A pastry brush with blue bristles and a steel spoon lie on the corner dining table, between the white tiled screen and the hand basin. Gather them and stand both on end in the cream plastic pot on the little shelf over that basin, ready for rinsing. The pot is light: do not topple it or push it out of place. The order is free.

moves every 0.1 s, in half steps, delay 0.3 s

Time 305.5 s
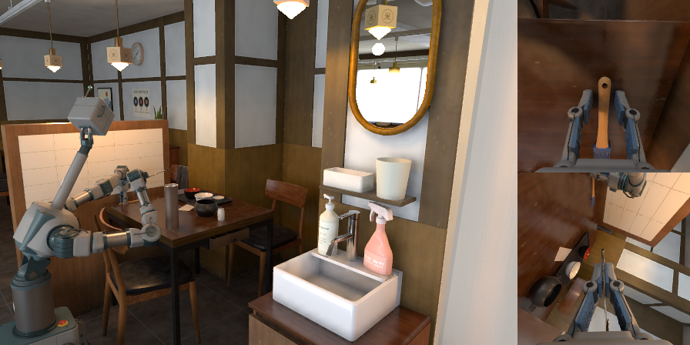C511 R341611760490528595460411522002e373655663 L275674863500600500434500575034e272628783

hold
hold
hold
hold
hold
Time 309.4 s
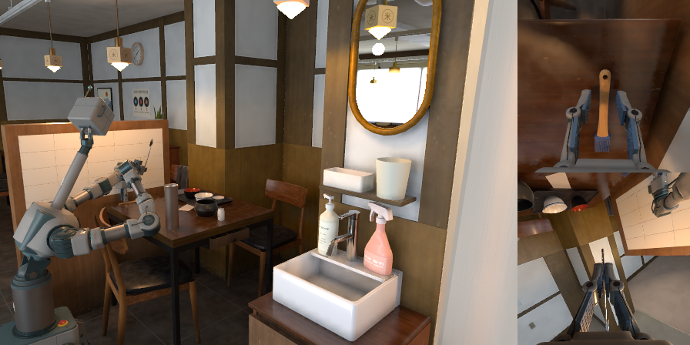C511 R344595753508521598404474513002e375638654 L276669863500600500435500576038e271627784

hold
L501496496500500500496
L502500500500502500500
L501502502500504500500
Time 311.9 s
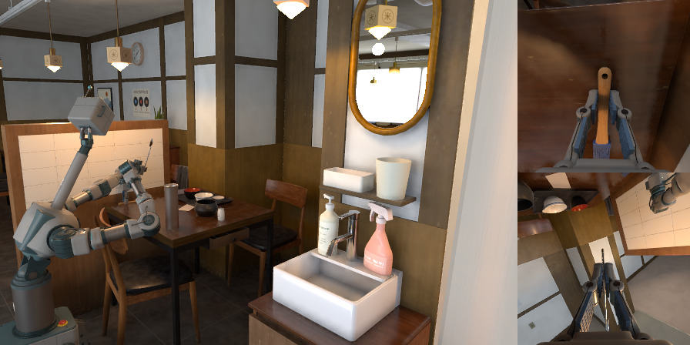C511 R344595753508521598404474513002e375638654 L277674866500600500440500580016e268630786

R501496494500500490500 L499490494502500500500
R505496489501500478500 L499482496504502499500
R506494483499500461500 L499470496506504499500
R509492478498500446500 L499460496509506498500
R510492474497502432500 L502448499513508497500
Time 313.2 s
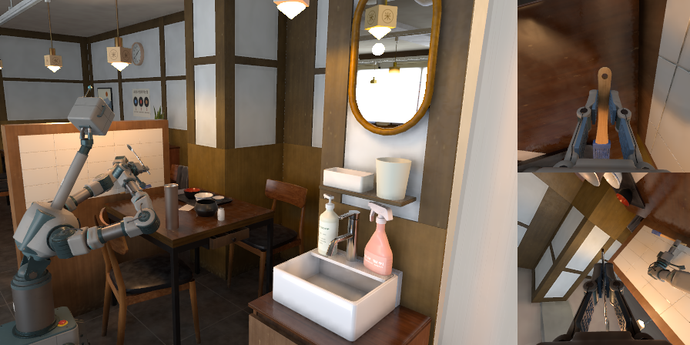C511 R350593743528512595430571511002e377629639 L281653869506596528456477587016e277618775

R513492472477510423500 L522438520548522507500
R513492470474512426500e492474463 L522438520547522509500
R515492471472512426500e490474465 L524438520547520511500
R513492472470514425500e491478469 L524438520548518513500
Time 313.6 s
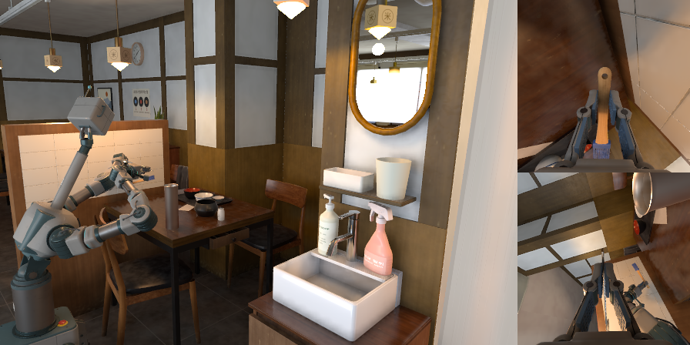C511 R353592737539507592483599500002e376622630 L286640874513582556474448581016e284615766

R513492472470516427500e488476473 L522440520548516515500
R513492472467516431500e489480475 L522440520548514515500
R513490470465516430500e497496485 L522438520550514516500
R513492470462518432500e501504494 L521438517549512518500
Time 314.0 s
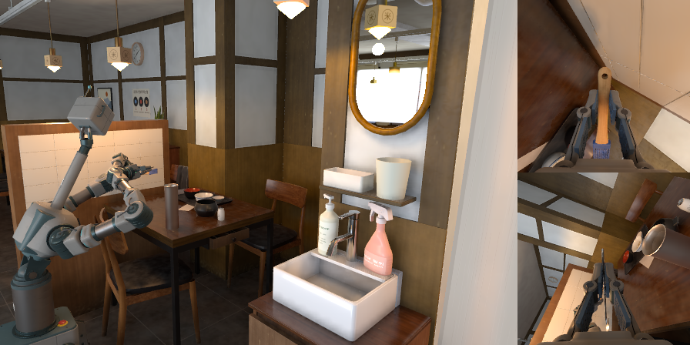C511 R357591731549501587538590478002e373616622 L291627879518558579491421560016e289615758

R515492473462520434500e502506499 L521442517547508517500
R512492476465518440500e502506500 L517452516540504515500
R509492479469516450500e503508503 L514458511534504512500
R506492483476512464500 L509468506525504508500
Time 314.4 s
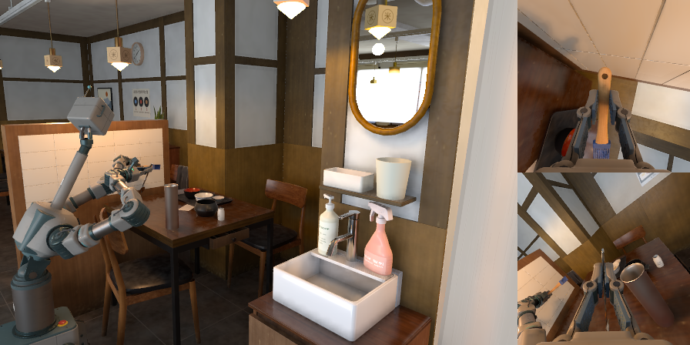C511 R360590725559495581572549451002e372613618 L297614883522529593506404528016e292617755

R503494488485508478500 L505480505515502506500
R499496494494504488500 L501488502508500502500
hold
R498498500500500500500
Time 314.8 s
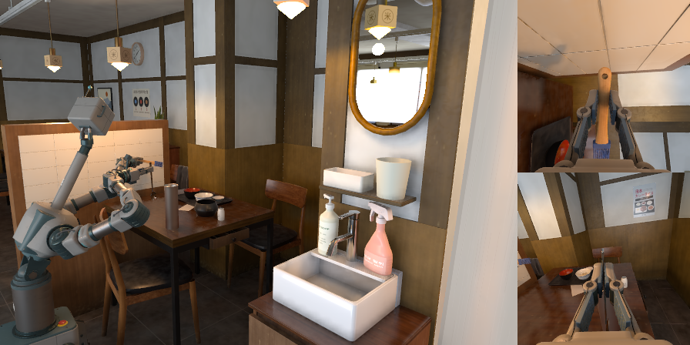C511 R362589721565491575576506435002e372613617 L300606886523506597516401503016e294624757

R498496500
hold
hold
L498496500
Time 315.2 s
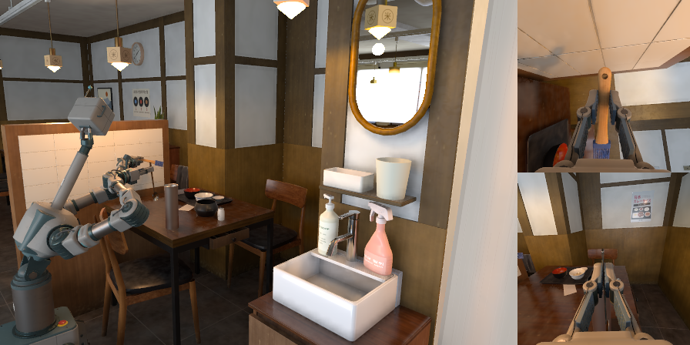C511 R363589720566490574575500434002e371613616 L301605887523503597517401499016e294625757

L496496499
L496496499
hold
hold
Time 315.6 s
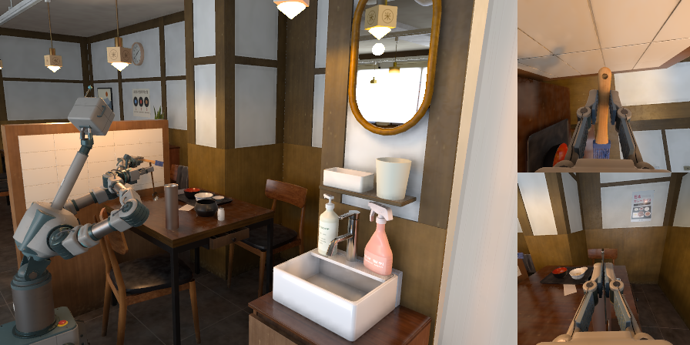C511 R363589720566490575575500434002e371613616 L301605887523503597517401499016e294625758

hold
R499494498 L497494497
R497488497500500498500e505504505 L495486497e495498505
R495478495e504500507 L495476495e492496506
R493470494e501490504 L493466494e490490506
R495466495e498484501 L495466495502500499500e488486507
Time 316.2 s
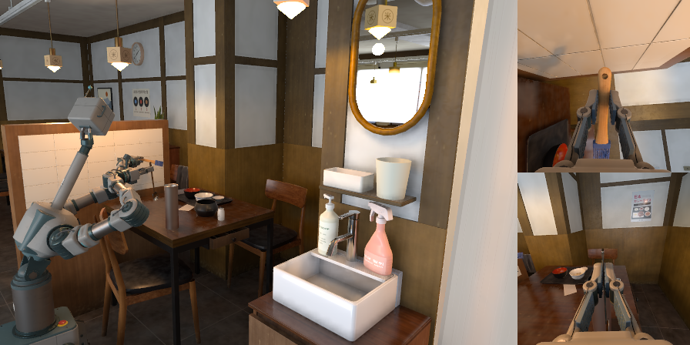C511 R363588720566490575575500434002e371613616 L300604887523503597517401500016e294625758

R497460497e496478501 L499460498e484476507
R497452497502500499500e496474501 L499452498e482470508
R495446497e494470501 L495444497e478464507
R497450497e494470501 L495448497e480466508
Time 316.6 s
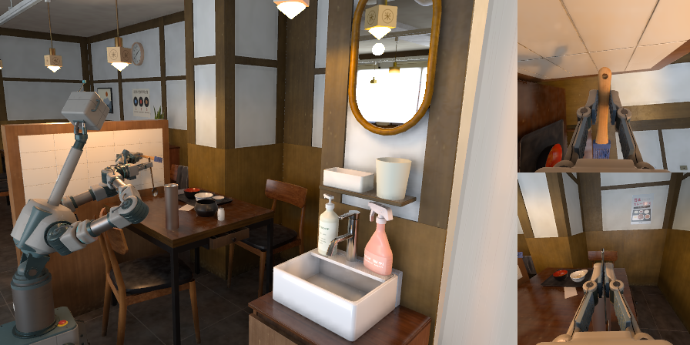C511 R362580719566489575575500434002e370608617 L300596887523502597516401498016e291620758

R499458498e494472499 L499460498e482470506
R500460500e494472499 L499462498e483468504
R499462498e494472499 L497462497e483468504
R497460497e494470499 L497460497e480466506
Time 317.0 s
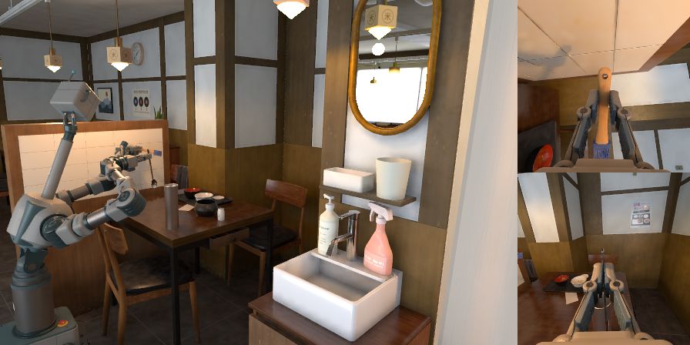C511 R361571719566488574575500434002e369602616 L299586886523502597516401498016e288613758

R497454497e492466498 L497454495e478460505
R499456498e492466498 L499456496e480462506
R500462498e495468497 L499462498e480464506
R500456498e492464498 L499458498e478460507
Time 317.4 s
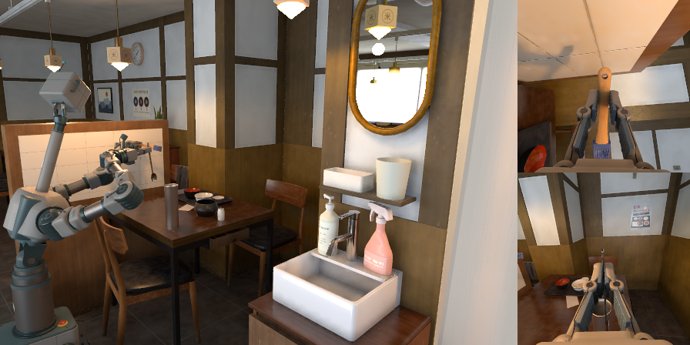C511 R361562719566488574575500434002e367595615 L299577886522502597516401498016e284605758

R499450498e492462498 L497452497e478456507
R497454497e492464498 L497454495e478458507
R499460498e494468499 L499460498e480464508
R502462500e494468499 L499462498e482466508
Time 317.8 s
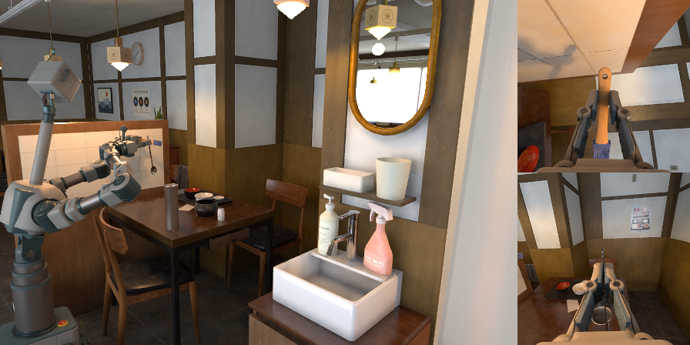C511 R361552719566488574575500434002e364583614 L299567886522502597516401498016e279593758

R500458500e494468501 L497460497e482466506
R499462498e496472501 L497464495e484470507
R499462498e496470499 L497462495e482468508
R499462498e496468501 L499462496e482466508
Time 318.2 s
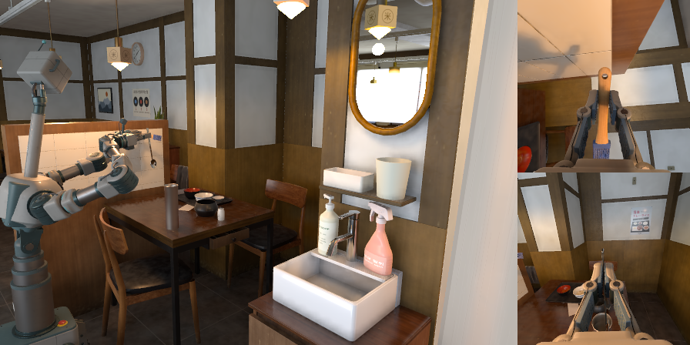C511 R362545719566488574575500434002e363577613 L299560887522502597516401499016e276586759

R499458498e496466501 L497458497e481464510
R499454498e494462501 L497454497e479462510
R500458498498500501500e496464501 L497460495e482464508
R500458498e496466501 L497460495e482464508
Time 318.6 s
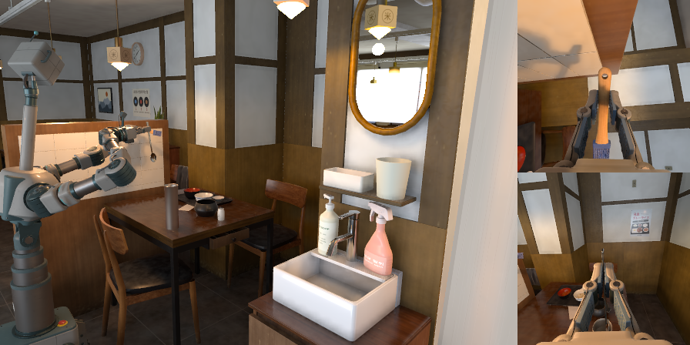C511 R361537719566488574575500434002e362570613 L300552887522502597516401499016e273578759

R500460498500500500500e497468503 L499462496e481468510
R498462500e497468503 L497460495e483468510
R499458498e498466501 L497458495e483466510
R500456498e498466501 L497458495e481464510
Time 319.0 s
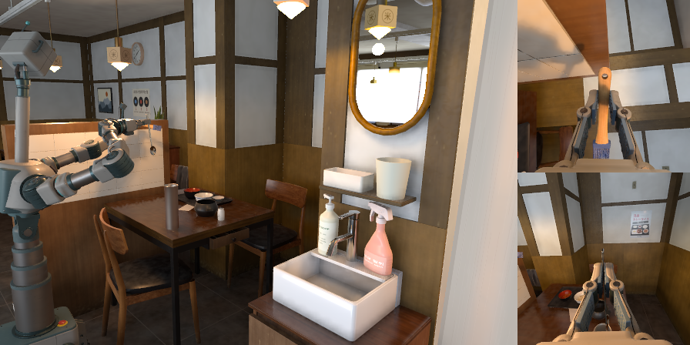C511 R362527720566489575575500434002e360559612 L300542887522502597516401499016e269567760

R500458498e497468503 L497462495e483466510
R499464498e499472504 L497464495e485470511
R499464498e500472502 L497464495500502502500e485470511
R500462498e499470504 L497464495e486470509
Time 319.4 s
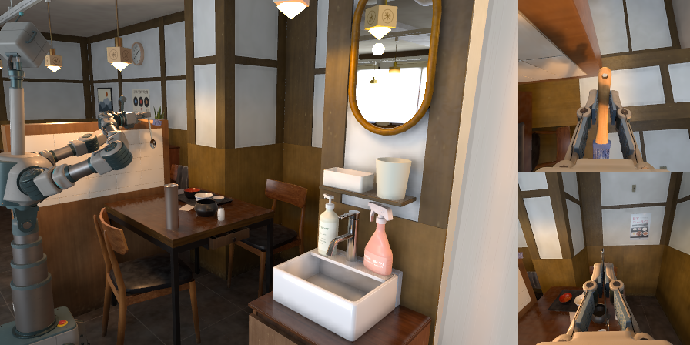C511 R362519720566489574575500434002e359553612 L300535887522502597516401499016e267561761

R500460498e499468504 L495460495500500500500e485466511
R499458498e499468504 L497458493e486464509
R499462498500500502500e501472504 L497464493e488468507
R501470496e501476504 L497472495e492474506
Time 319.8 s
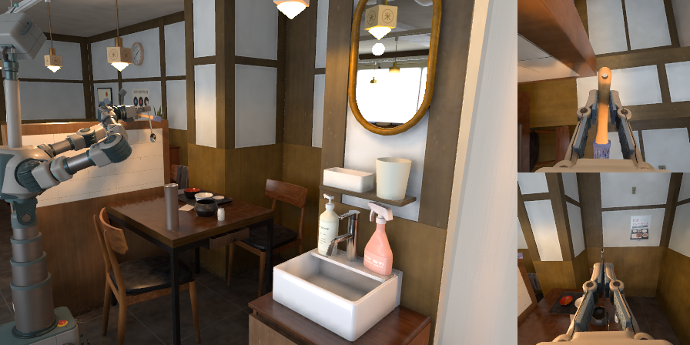C511 R362510720566489575575500434002e359544612 L300526888523503597517401499016e264551763

R501478496e503482503 L497478495e495480505
R500484498e503494505 L497484493e497488503
hold
hold
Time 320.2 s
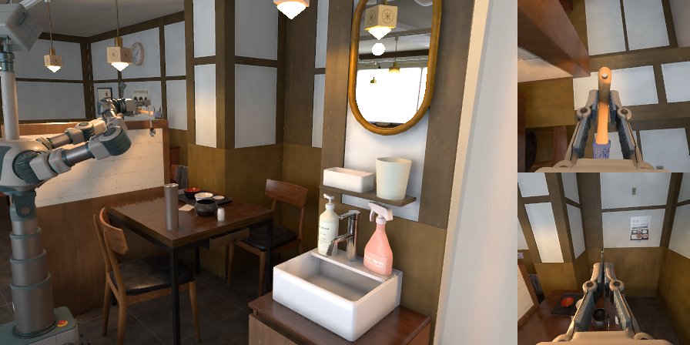C511 R362504720566490575575500434002e359539612 L301521888523503597517401499016e262545763

hold
hold
R497496495
hold
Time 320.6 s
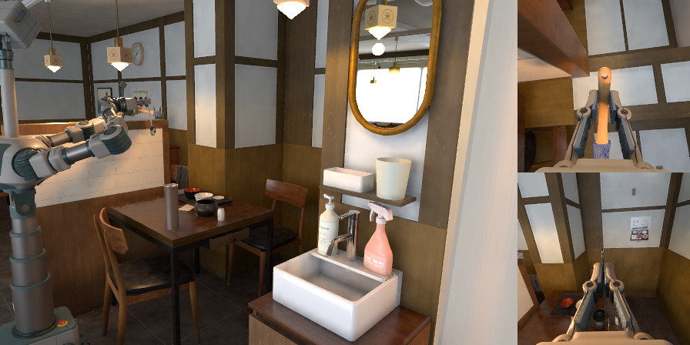C511 R363504720566490575575500434002e359538613 L301520888523503597517401499016e262543763

L493494494
L485486494500498502500
L475472494501496504500
L463460493503494505500e489478502
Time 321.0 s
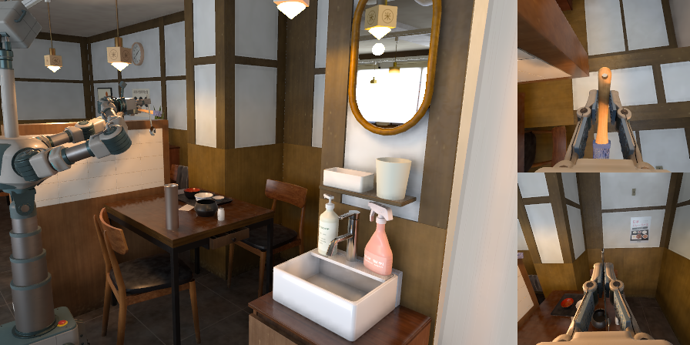C511 R363504720566490575575500434002e359538613 L301519888523503597517401499016e262543763

L448448492503492507500e488468499
L435438489504488509500e488462497
L421430488505484513500e485460494
L407424485506482520500e482450488
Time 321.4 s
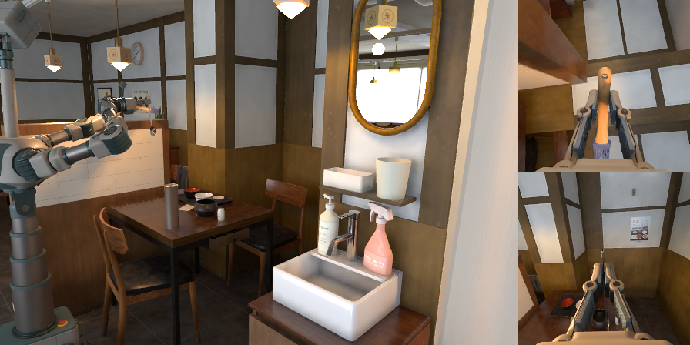C511 R363504720566490575575500434002e359538613 L295514888519503598520402499016e261540763

L392422479506480526500e485442478
L392430471507482532500e489440467
L410448465506486536500e493440459
L442464460506490536500e492442455
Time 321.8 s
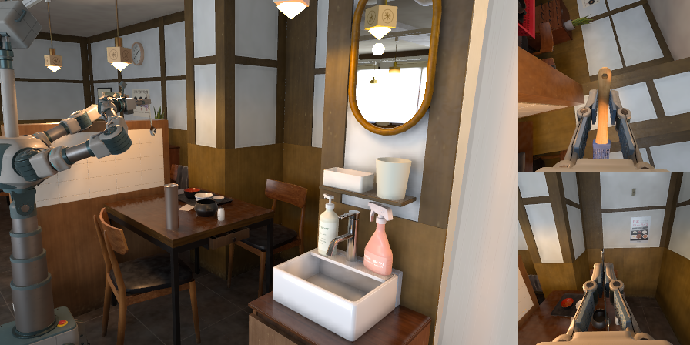C511 R363504720566490575575500434002e359538613 L277499887507500600533406498016e258529760

L469476458506496538500
L491480451505502542500
L501476441506506545500
L505476433507508543500
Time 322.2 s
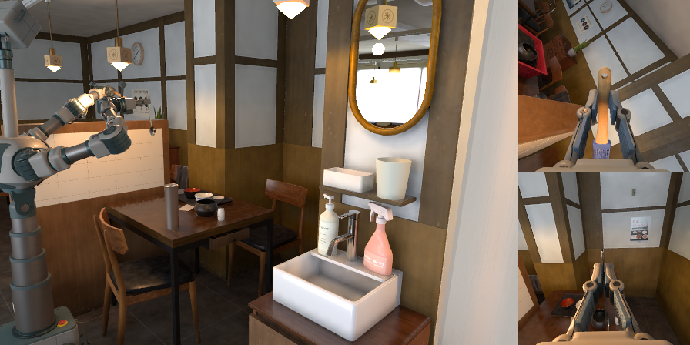C511 R362504720566490575575500434002e359538613 L261489881499495600557418497016e255514751

L514480431507512539500e469446439
L526490430506518534500e470456444
L541498429507524532500e465460447
L550504427510528529500e464464451
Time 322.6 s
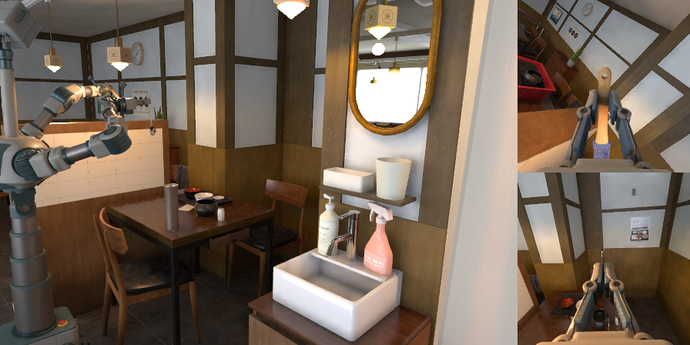C511 R363504720566490575575500434002e359538613 L261485868505490599580442490016e249499736

L557510421510532527500e466470453
L564518410510538527500e470476452
L573526396513544525500e477482449
L576534384513548522500e487488450
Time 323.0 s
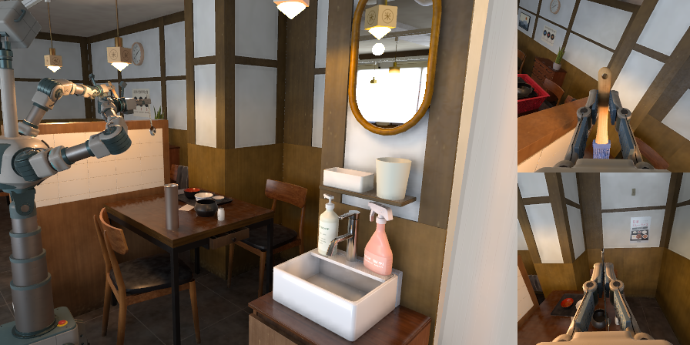C511 R363504720566490575575500434002e359538613 L272486850529486595588466468016e240488720

L570540385514548518500e498494454
L560540393513544515500e504498464
L547538404510538511500e507502471
L536534416508532508500e507502477
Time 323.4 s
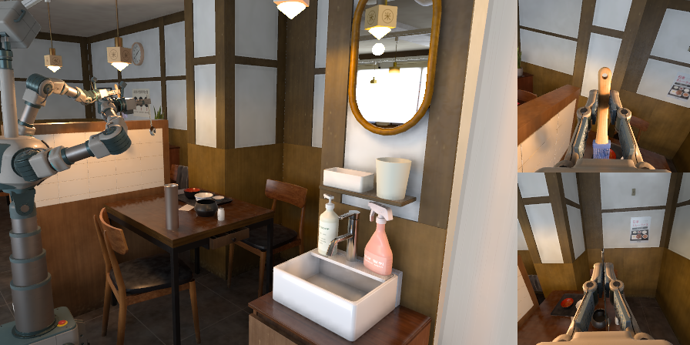C511 R363504720566490575575500434002e359538613 L286493829558485580579484440016e237485710

L527530428507528506500e506502485
L518524441505524503500e504502491
L510518455503518503500
L504512472504510501500
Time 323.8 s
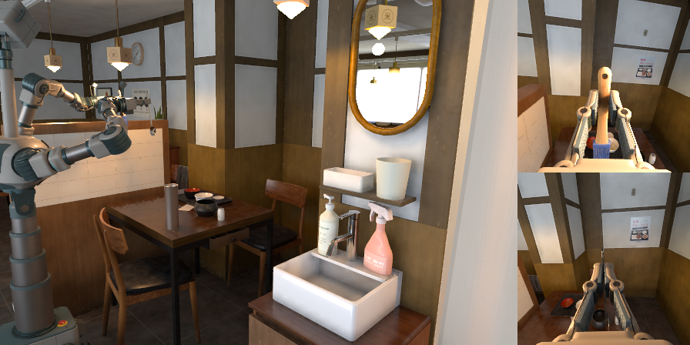C511 R363504720566490575575500434002e359538613 L297501808578485561561496421016e238485701

L501504488502506500500
L499500498
hold
hold
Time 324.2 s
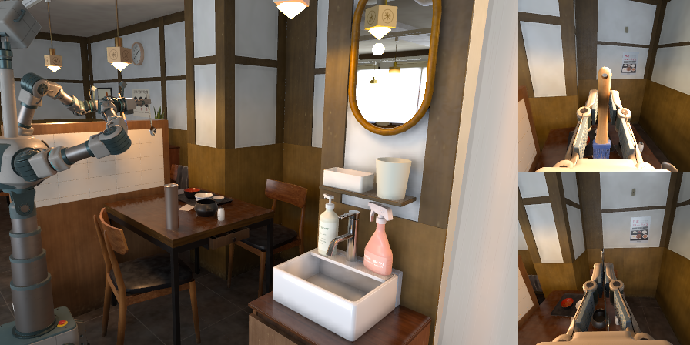C511 R363504720566490575575500434002e359538613 L299506798585484551551500414016e238485698

hold
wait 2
L496496501
hold
L496498501
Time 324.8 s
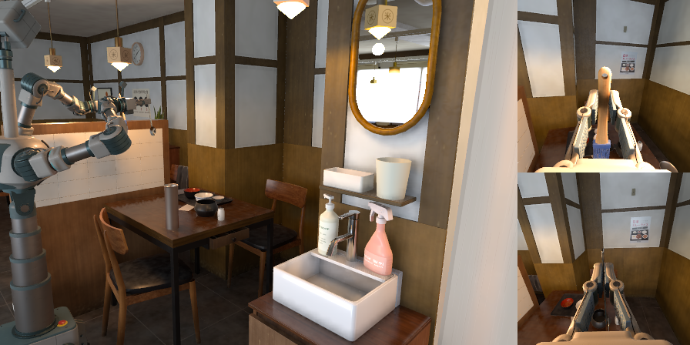C511 R363504720566490575575500434002e359538613 L300506798585485550551500414016e238485698

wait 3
B499496501
B497486502
B494472503
B491460504
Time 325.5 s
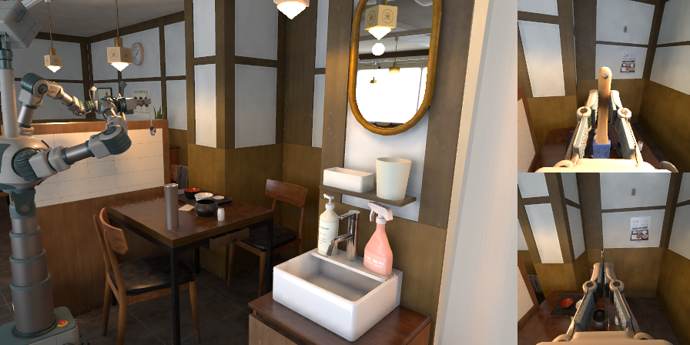C511 R363504720566490575575500434002e359538613 L299506799585485550551500414016e238485698

B489450506
B488443507
B487440507
B487441507
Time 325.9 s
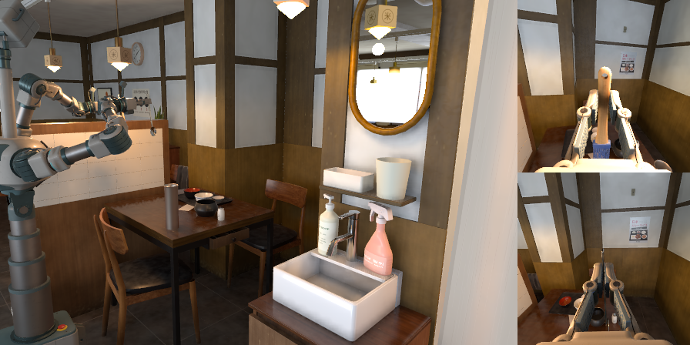C511 R368504709565490575576500435002e367539597 L303506787585485551552499414016e245486681

B487445507
B488451506
B490458505
B493468504
